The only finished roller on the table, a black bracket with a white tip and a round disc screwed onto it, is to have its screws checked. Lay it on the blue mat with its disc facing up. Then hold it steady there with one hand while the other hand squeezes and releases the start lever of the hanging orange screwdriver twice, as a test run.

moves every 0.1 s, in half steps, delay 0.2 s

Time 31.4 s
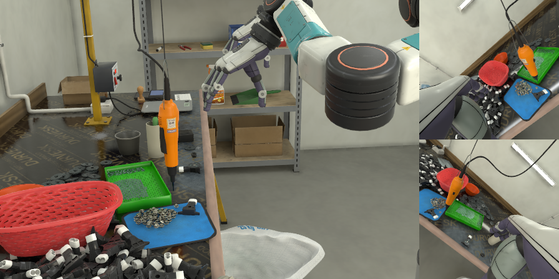C519 R525564595500600500400500496093t515490622i521603619m504605623r487605619l472601598e604456596 L512565494500600500600500503093t515510622i521397619m504395623r487394619l472399598e553540417

hold
L502498500
R500502500
R502506500e500506500 Le498502500
R502508500e500510498
R500510500e500512498
R500512500e500514500 Le496508501
R500516500e500518500 Le495510503
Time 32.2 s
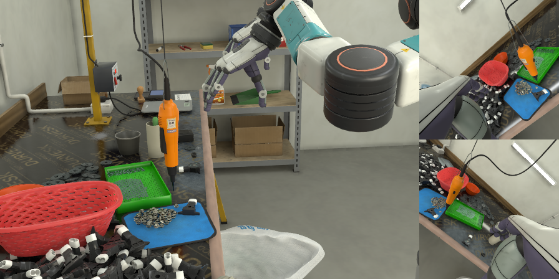C519 R525566595500600500400500497093t515490622i521603619m504605623r487605619l472601598e604458596 L512565494500600500600500503093t515510622i521397619m504395623r487394619l472399598e553540417

R502520500e500520500 L500496500e493510503
R502522498e500522500 Le493510503
R500524498e500526500 Le493512503
R500528500e500528500 Le491514504
R500530500e500530500 Le491516504
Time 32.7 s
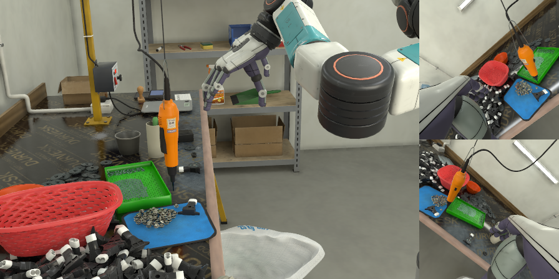C519 R525571595500600500400500497093t515490622i521603619m504605623r487605619l472601598e604463596 L512565494500600500600500503093t515510622i521397619m504395623r487394619l472399598e551543417

R500532500e500532500 Le491516504
R502532500e500534502 Le491516506
R502536500e500536502 Le489518506
R500538500e498538500 Le489516506
R500540500e498540500 Le488518508
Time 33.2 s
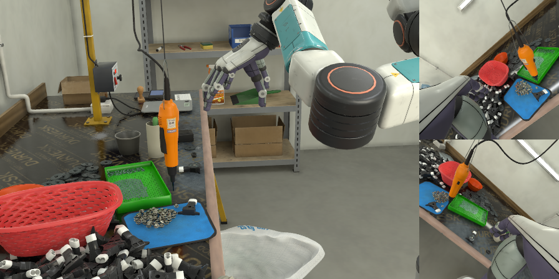C519 R525582595500600500400500496093t515490622i521603619m504605623r487605619l472601598e604473597 L512565494500600500600500503093t515510622i521397619m504395623r487394619l472399598e548548419

R500538500e500540500 Le488518508
R502540500e500542502 Le488520510
R502544498e499544504 Le488520510
R500546498e497544506 Le488516508
R500544500e497544506 Le489512506
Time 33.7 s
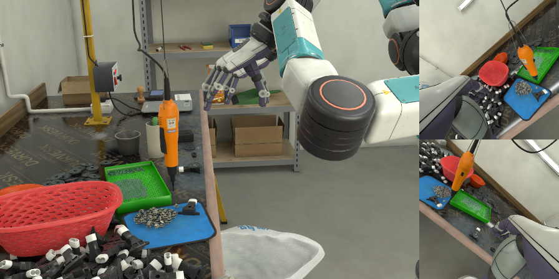C519 R525593595500600500400500496093t515490622i521603619m504605623r487605619l472601598e604485598 L512565494500600500600500503093t515510622i521397619m504395623r487394619l472399598e545553421

R500544500e499544508 Le489504502
R500546500e500548510 L502498500e492498499
R500544500e502548509 Le492498499
R502542500e503546507 Le494500499
R502540500e501542504 Le494498499
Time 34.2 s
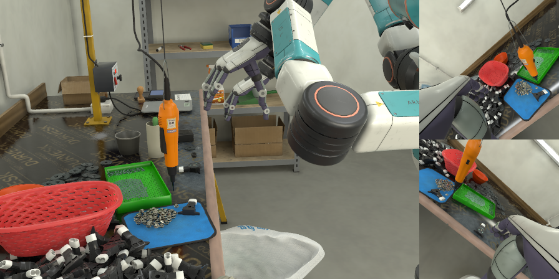C519 R525606595500600500400500497093t515490622i521603619m504605623r487605619l472601598e603497600 L512565494500600500600500503093t515510622i521397619m504395623r487394619l472399598e542555422

R502538500e500540502 Le496500499
R500538500e500540502 Le496502499
R500540500e500542502 Le496502499
R500542500e500544502 Le498502500
R502542498e500544502 Le498502502
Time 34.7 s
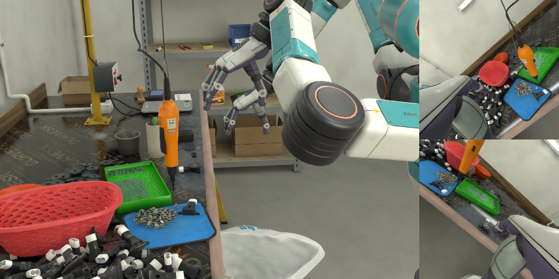C519 R525616595500600500400500497093t515490622i521603619m504605623r487605619l472601598e604506601 L512565494500600500600500503093t515510622i521397619m504395623r487394619l472399598e541555422

R504538499e502540500 Le500502500
R504536501e502538498 Le500502502
R502538502e500538498 Le499506504
R500538502e498538498 L498500500e499506504
R500534500e499536494 Le500506502
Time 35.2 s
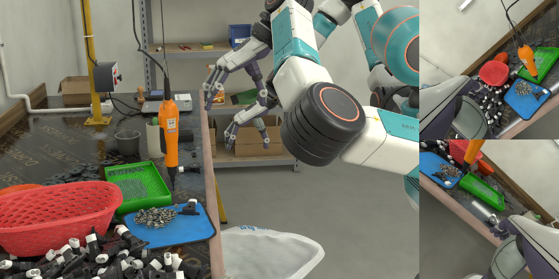C519 R525628595500600500400500497093t515490622i521603619m504605623r487605619l472601598e604520601 L512565494500600500600500503093t515510622i521397619m504395623r487394619l472399598e541555422

R502532500e500532490 Le499508504
R500530498e498530489 Le499508504
R498528498e497528493 L500502498e502506502
R500526498e498526498 Le502504500
R502524500e500524502 Le502504502
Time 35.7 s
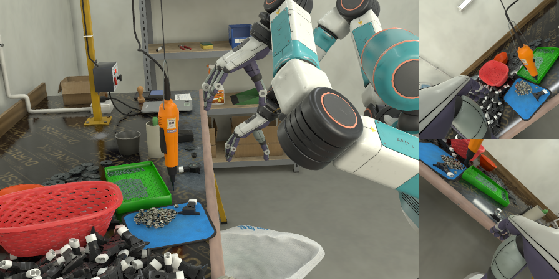C519 R526636595500600500400500497093t515490622i521603619m504605623r487605619l472601598e604527600 L512565494500600500600500503093t515510622i521397619m504395623r487394619l472399598e541557423

R500522500e500522502 Le502504502
R500518500e500520500 L500500500e502504502
R500516500e500518500 Le502504502
R500512500e502514500 L500500500
R502510498e502510500 L500502500
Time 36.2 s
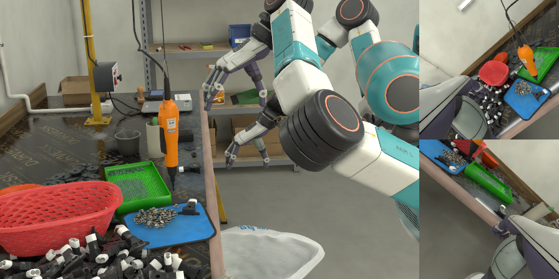C519 R525643595500600500400500496093t515490622i521603619m504605623r487605619l472601598e604535599 L512565494500600500600500503093t515510622i521397619m504395623r487394619l472399598e541558424

R502506498e502508502
R502504500e502506502
hold
hold
hold
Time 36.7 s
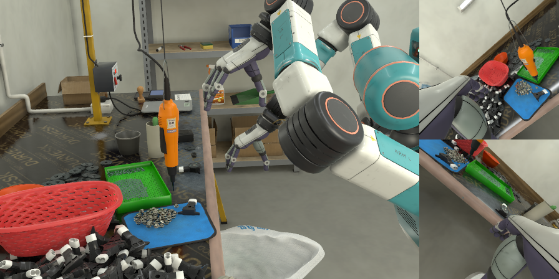C519 R526644595500600500400500497093t515490622i521603619m504605623r487605619l472601598e604536599 L512565494500600500600500503093t515510622i521397619m504395623r487394619l472399598e541559424

hold
R498498502
R495496507502502502500
R488492518505504507500
R482486531506506509500e529526530
R476480542508506512500e534534537
R472478550508508514500e539544544
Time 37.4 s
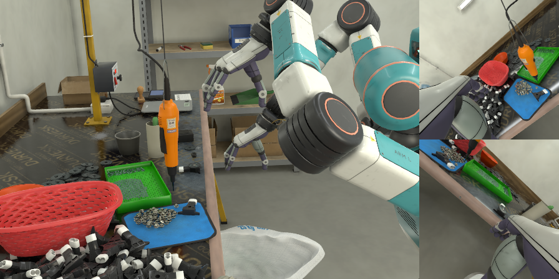C519 R524643597498600501400498498093t515490622i521603619m504605623r487605619l472601598e606538601 L512565494500600500600500503093t515510622i521397619m504395623r487394619l472399598e541559424

R471478556510512514500e541558552
R471480558508512512500e540572556
R471482556507510507500e536586560
R473486548506508503500e528596558
R473492536502506500500e514602554
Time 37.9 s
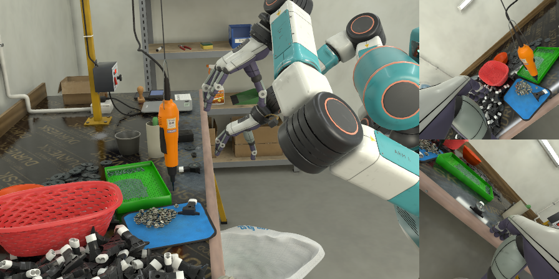C519 R515637612486599510401486507093t515490622i521603619m504605623r487605619l472601598e618556616 L512565494500600500600500503093t515510622i521397619m504395623r487394619l472399598e541559424

R472496521499500496500e499602547
R469496504497492493500e482600539
R468494486494484491500e469598533
R467490469492478488500e454594526
R467484457494472489500e444578516
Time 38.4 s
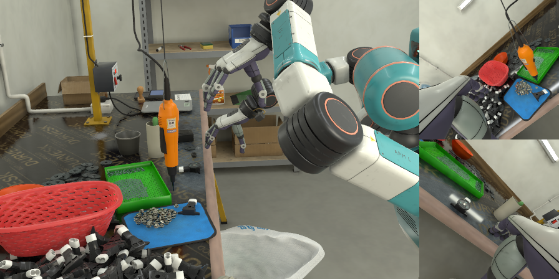C519 R508636618488599510401488508093t515490622i521603619m504605623r487605619l472601598e618578627 L512565494500600500600500503093t515510622i521397619m504395623r487394619l472399598e541559424

R469480449496466489500e437566509 Le502498498
R474474444496464491500e436556506
R478466445495464493500 L502496500
R483468448497466495500
R488472455498470498500
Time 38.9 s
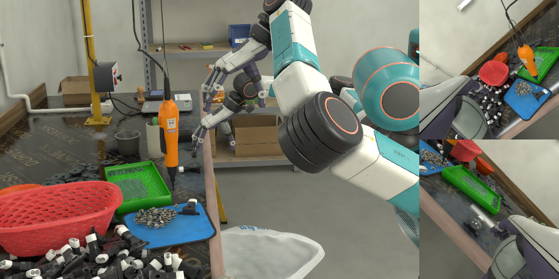C519 R499630605498600501403498477093t515490622i521603619m504605623r487605619l472601598e600600630 L512565494500600500600500503093t515510622i521397619m504395623r487394619l472399598e541559424

R491474464500474498500
R493482472500482498500
R497490483498490500500
hold
R502496500
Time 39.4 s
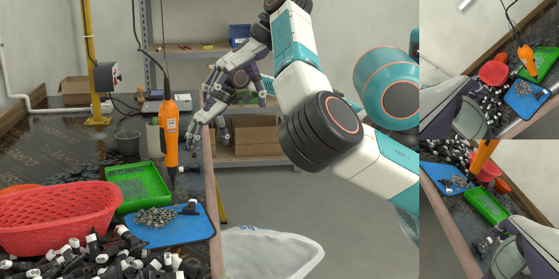C519 R497624596500600500410500456093t515490622i521603619m504605623r487605619l472602598e591604629 L512565494500600500600500503093t515510622i521397619m504395623r487394619l472399598e541559424

hold
hold
L498500502
hold
R498500502500496500500t500504500i500497501m500496500r500496500l500498501
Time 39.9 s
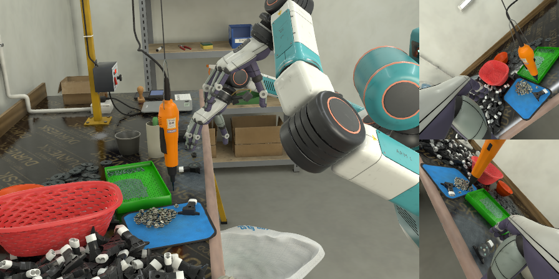C519 R496624594500600500411500454093t515490622i521603619m504605623r487605619l472602598e590604629 L512565494500600500600500504093t515510622i521397619m504395623r487394619l472399598e542559424

R496502499500488500500t500507500i500494502m500493500r500493500l500495503e492498499
R494502497500480500500t500510500i500491503m500490500r500490500l500493504
R490500498500474502500t500511500i500490503m500489500r500489500l500494503
R486504497500468500500t500511500i500489502m500489500r500489500l501493503
R486504497500466500500t500511500i500489501m500489500r500489500l501492503
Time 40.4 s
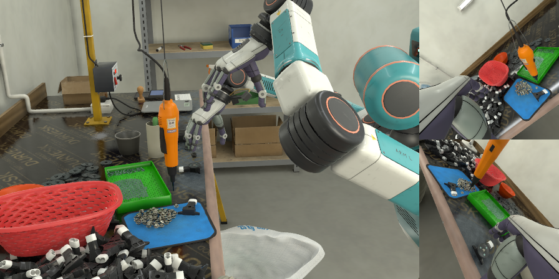C519 R496624595500600500415500448087t515497622i521598621m504599623r488599620l472597601e589604629 L512565494500600500600500503093t515510622i521397619m504395623r487394619l472399598e541559424

R488504498500464500500t500512500i500495501m500498500r500496500l500495502
R488504500500464502500t500497500i500498500m500499500r500501500l500501500 L502498500
R486504499500464502500t500497500i500498500m500498500r500499500l500501500
R488504498500464500500t500498500i500498500m500496500r500497500l500497501e460504484
R488506498500466500500
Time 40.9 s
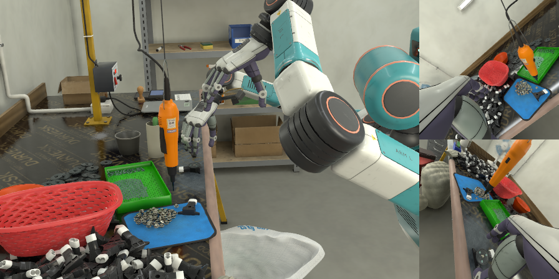C519 R491626595499600499439499421062t515509622i521586623m504588623r488588620l472590604e577609625 L512565494500600500600500503093t515510622i521397619m504395623r487394619l472399598e541559424

R488506500500466500500t500507499i500496500
R488508500500464500500t501523497i500487500m500493499
R488508498500464500500t500501500i500501500m500499500
R488506498500468500500i500504500m500501500
R490506498500472500500
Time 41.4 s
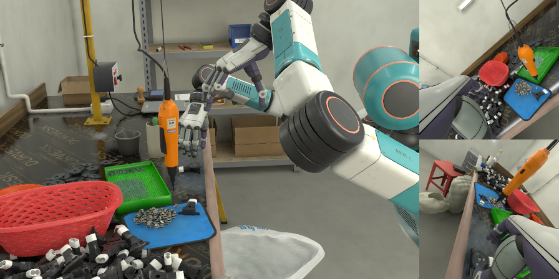C519 R488628594499600498468498405044t515520621i521577623m504581623r488584620l472586605e566610619 L512565494500600500600500503093t515510622i521397619m504395623r487394619l472399598e541559424

R494504499502476500500
R496504499502484500500
R498502500500492500500
hold
hold
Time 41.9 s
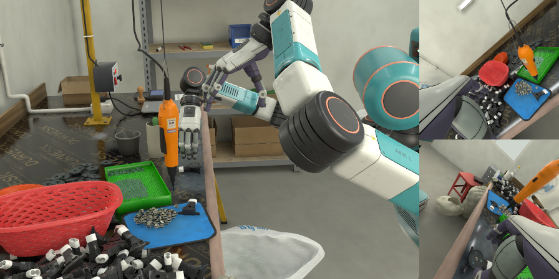C519 R486629594500600499489499401057t515511622i521584623m504584623r488584620l472586605e559610615 L512565494500600500600500503093t515510622i521397619m504395623r487394619l472399598e541559424

hold
hold
R500498502
hold
R502498500
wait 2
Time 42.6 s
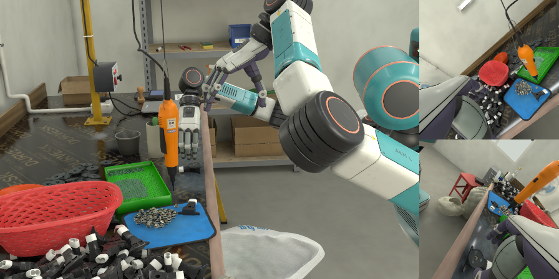C519 R486629594500600498490498401058t515511622i521584623m504584623r488584620l472586605e559610615 L512565494500600500600500503093t515510622i521397619m504395623r487394619l472399598e541559424

R500500500t500501500i500501500
R502512500t500503500i500498500m500497500r500497500l500497501
R502526498t500504500i500499500m500499500
R504532499t501510499i500496500m500498500
R502532498t500501500i500499500m500499500
